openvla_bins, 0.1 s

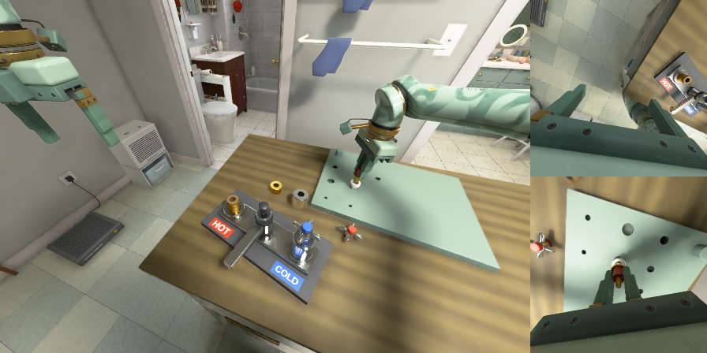R 287 -17 528, 0 73 69, -5 -69 73, 18. L -339 -72 323, 0 73 68, 100 6 -6, 110. Base. Camera 441, 0 -73 -69

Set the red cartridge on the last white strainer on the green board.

128 129 129 128 127 127 1 128 128 128 128 128 128 255 128 128 128
